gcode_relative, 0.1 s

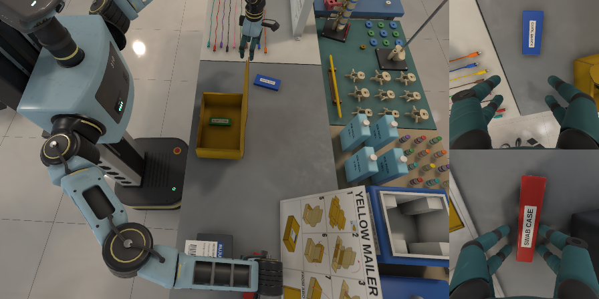R 539 -503 16, 0 0 -100, -97 23 0, 43, tips 19 -30 131, 19 29 131, -19 29 131, -19 -28 131. L 541 276 150, 0 0 -100, -33 -94 0, 72, tips 19 44 131, 19 -44 131, -19 -44 131, -19 44 131. Base. Camera 446 -448 825, -1 40 -92, 100 0 -1

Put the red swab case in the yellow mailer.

T1 G91 G1 X0.0 Y0.0 Z0.0 A0.0 B0.0 C0.0 S35.8
T1 M100 (index) 0.0 -2.5 -0.3
T1 M100 (middle) 0.0 -3.9 -0.9
T1 M100 (ring) 0.0 4.0 -1.0
T2 G91 G1 X0.0 Y0.0 Z0.0 A0.0 B0.0 C0.0 S72.7
